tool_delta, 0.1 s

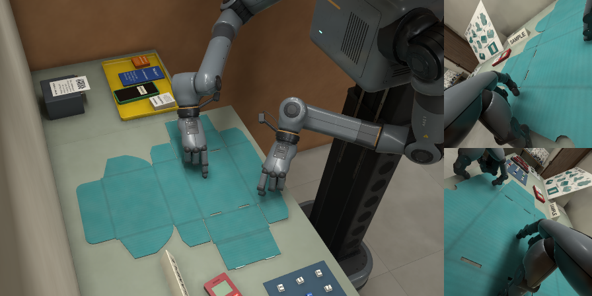R -23 964 921, -1 100 -2, 21 -2 -98, 70, tips 17 -13 121, 29 102 124, 6 43 75, -13 40 67. L 186 964 827, 4 99 -14, 39 12 91, 36, tips 17 -10 113, 27 -82 114, 6 -44 75, -13 -40 67. Base. Camera 979, 4 70 71, 100 -5 0

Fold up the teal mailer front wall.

R504496516502501498485t500505501i499487502m500499500r500500501 L506496499500501499485t508494498i500500500m500500501r500500500 B500500500
